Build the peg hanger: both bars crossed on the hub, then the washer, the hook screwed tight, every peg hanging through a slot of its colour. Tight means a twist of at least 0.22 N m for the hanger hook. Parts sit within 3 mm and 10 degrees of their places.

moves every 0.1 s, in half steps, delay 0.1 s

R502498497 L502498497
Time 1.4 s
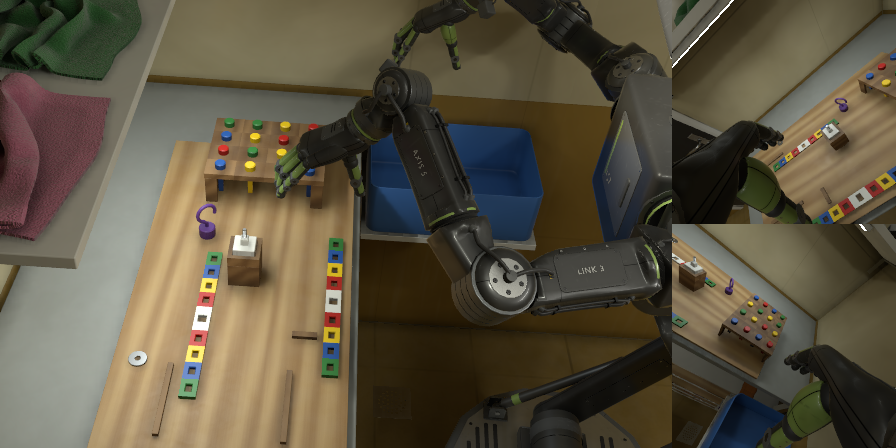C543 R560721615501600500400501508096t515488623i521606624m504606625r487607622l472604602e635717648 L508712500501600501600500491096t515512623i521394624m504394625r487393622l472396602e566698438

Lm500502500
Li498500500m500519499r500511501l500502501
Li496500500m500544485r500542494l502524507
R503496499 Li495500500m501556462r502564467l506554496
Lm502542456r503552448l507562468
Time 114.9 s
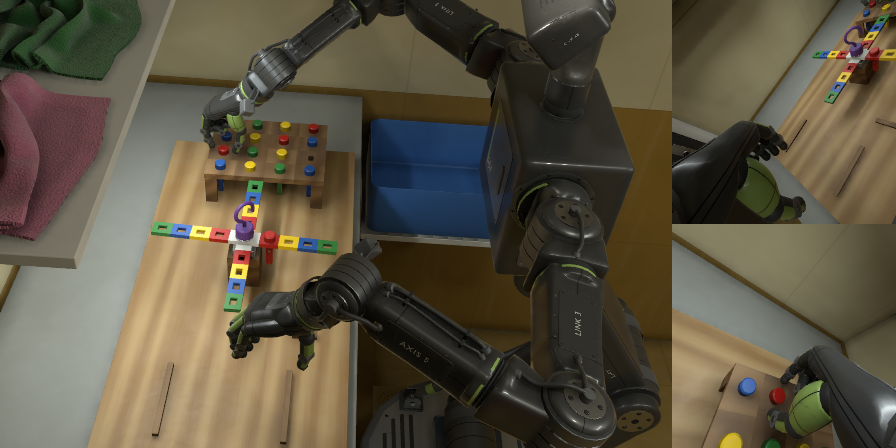C543 R459764593500600500404500528021t515522625i515572626m507544574r490540566l479539559e540692632 L495734437500600500589500455066t515494624i521413625m504413625r487413621l473413610e581701390

Rt500505500i500493500
Rt500505500i500493500
Rt500505500i501493500
Rt500502500i500498500
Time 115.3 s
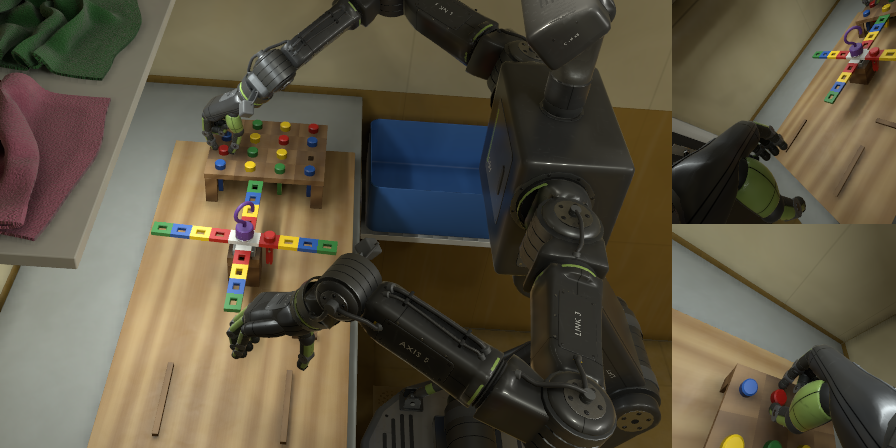C543 R458764593500600500404500528010t515529625i515563626m507544574r490540566l479539559e540692631 L495734437500600500589500455066t515494624i521413625m504413625r487413621l473413610e581701390

R502496501t500504499i501493498r500500499
R503482502t501509497i502489496m500500497r500500497l500500498
R502464501t501513496i502485495
R501438503t501510497i502489496m500500497r500500497l501500497e509468501
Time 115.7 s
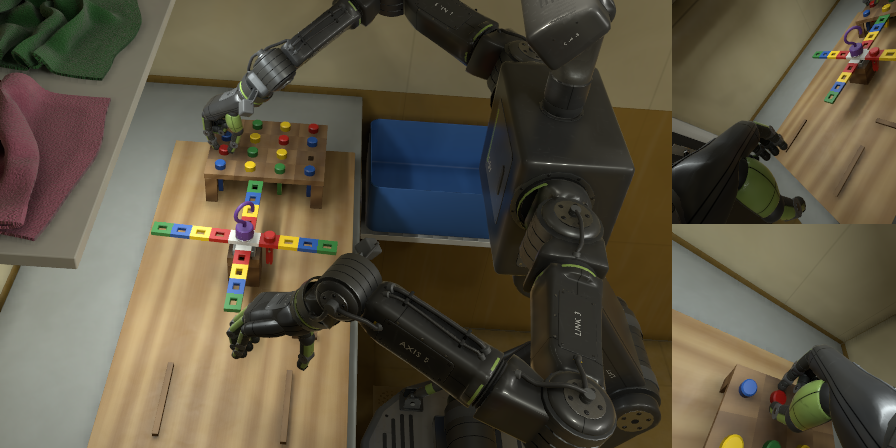C543 R458762593500600500404500528005t515531624i516559625m507544573r490540565l479539559e540691632 L495734437500600500589500455066t515494624i521413625m504413625r487413621l473413610e581701390

R502416501t500506498i501495498m500500497r500500497
R503406495t499493502i499508503m499500500r500500499l501500500
R503440495500502500500t499498502i499504503m499500504r500500504l500500503
R501478498m500500505
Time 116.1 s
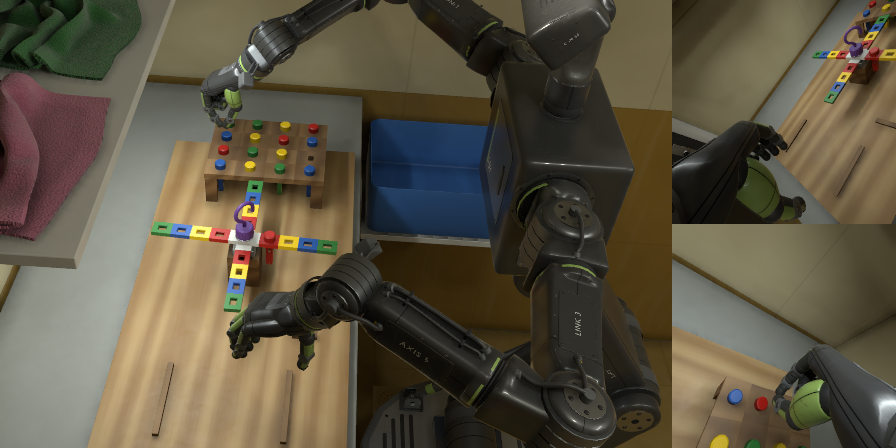C543 R459744592500600500404500527000t515536623i517554624m506544570r490540562l480539557e543683632 L495734437500600500589500455066t515494624i521413625m504413625r487413621l473413610e581701390

R502498501500500500500t500503501i500498501
Rt500504500i500496500l500500501
Rt500505500i500496500
Rt500501500i500499500
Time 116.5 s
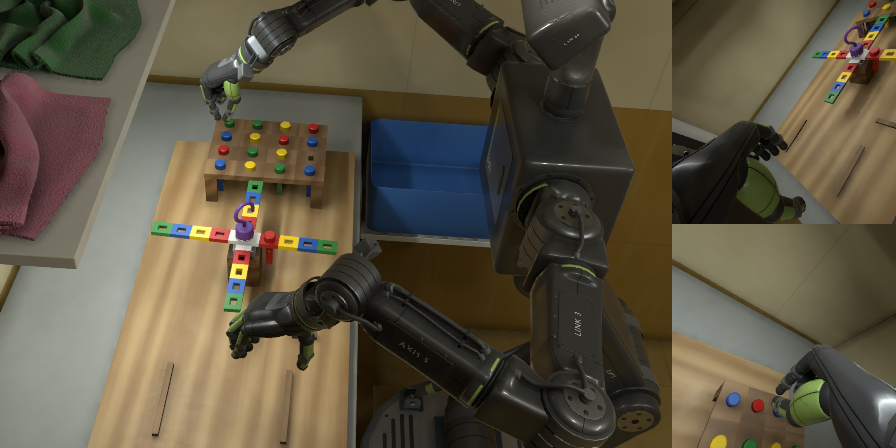C543 R458744592500600500404500528000t515538624i516553626m506544574r490540566l479539560e543683632 L495734437500600500589500455066t515494624i521413625m504413625r487413621l473413610e581701390

R503510502t500486500i499516500
R502526504t500482500i499520500
R501552505i499520500
R501574505i499509499
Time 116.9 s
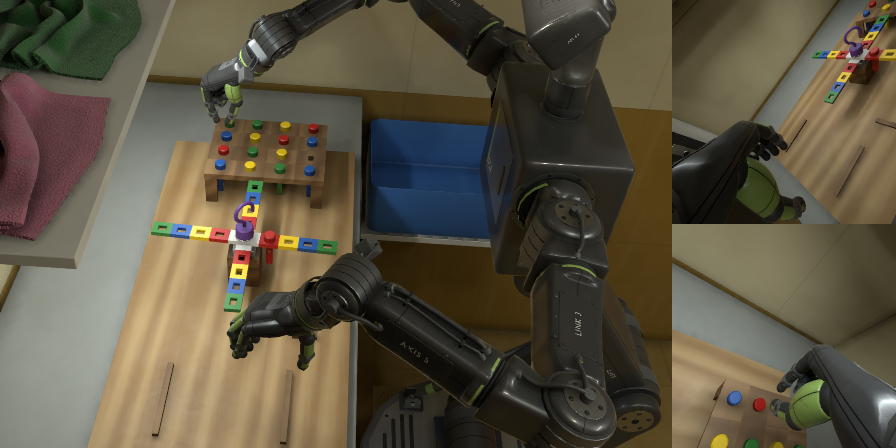C543 R459747592500600500404500528009t515529624i516563626m506544574r490540566l479539560e542684632 L495734437500600500589500455066t515494624i521413625m504413625r487413621l473413610e581701390

R501572505
R502552504e490518494
R503528502
R503508499
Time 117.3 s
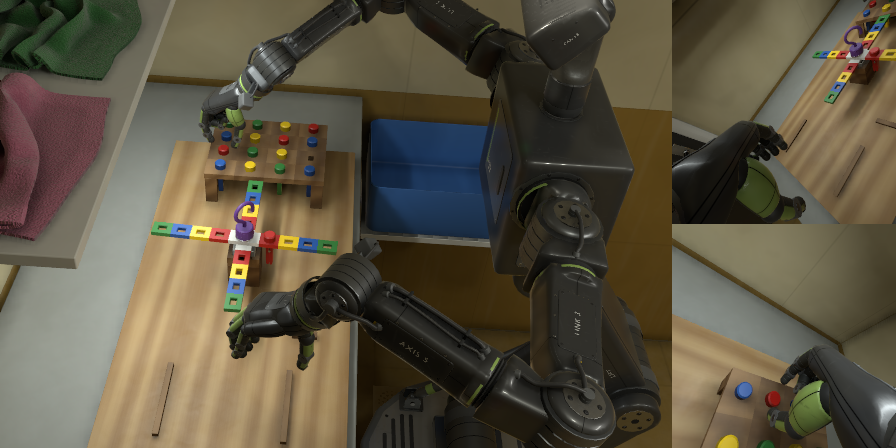C543 R458762593500600500404500528022t515521624i515572625m507544574r490540566l479539560e540691632 L495734437500600500589500455066t515494624i521413625m504413625r487413621l473413610e581701390

hold
hold
R503502502t500503500i500498500
R503506502t500506500i500495500
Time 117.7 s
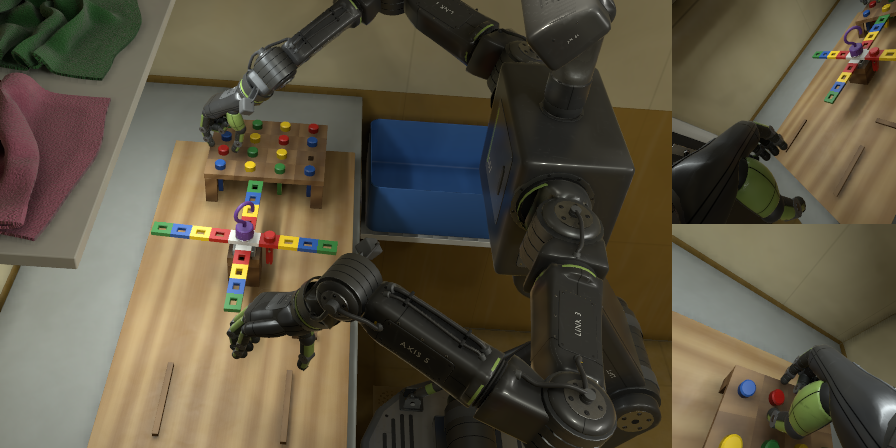C543 R458762593500600500404500528022t515521624i515572625m507544574r490540566l479539560e540691631 L495734437500600500589500455066t515494624i521413625m504413625r487413621l473413610e581701390

hold
R502500501t500505500i500495500
Rt500504500i500495500
Rt500504500i500495500
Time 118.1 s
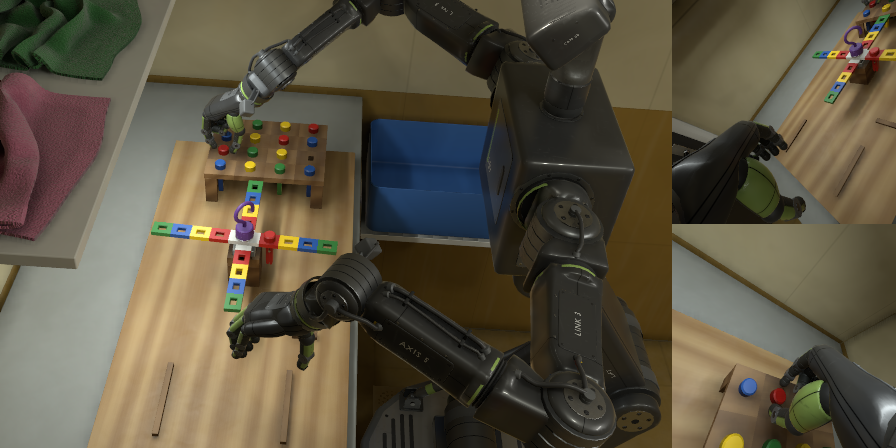C543 R459763593500600500404500528013t515527624i515567625m507544574r490540566l479539560e540691631 L495734437500600500589500455066t515494624i521413625m504413625r487413621l473413610e581701390

Rt500504500i501495500
R502496501t500504500i501494500
R502482501t499500500i500498500
R502464501t500505498i500494498m500500499r500500499l500500499
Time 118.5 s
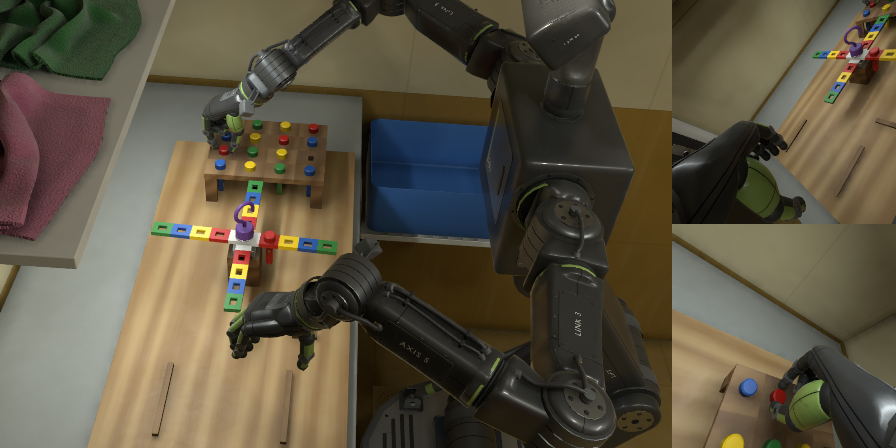C543 R459763593500600500404500528008t515530625i516563626m507544574r490540566l479539560e540691631 L495734437500600500589500455066t515494624i521413625m504413625r487413621l473413610e581701390

R503438502t500509497i501491497m500500497r500500497l500500498
R502416501t501510498i502491498l500500497
R503402495t500500501i500499501m500500501r500500501l500500501e509458496
R504404486500496500500t499498502i499502502e508458493
